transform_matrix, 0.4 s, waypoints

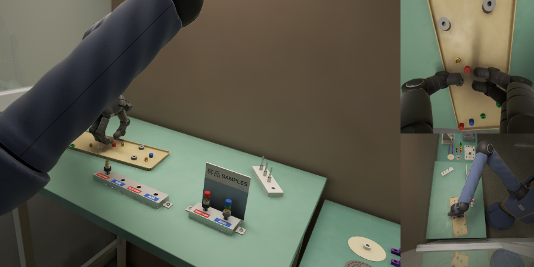R 689 -512 25, 1 0 -100, -68 73 0, 21, tips 0 -23 158, 15 21 160, -15 20 160. Base. Camera -394 -479 501, 88 -30 -37, -28 -95 9
matrix: -0.733 -0.680 0.006 0.689 -0.680 0.733 0.000 -0.512 -0.005 -0.005 -1.000 0.025; gripper: 0.021; thumb: 0.000 -0.023 0.158; index: 0.015 0.021 0.160; middle: -0.015 0.020 0.160
base: 0.000 0.000 0.000

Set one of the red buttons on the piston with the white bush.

matrix: -0.733 -0.680 0.007 0.688 -0.680 0.733 0.000 -0.513 -0.005 -0.004 -1.000 0.010; middle: -0.015 0.021 0.160
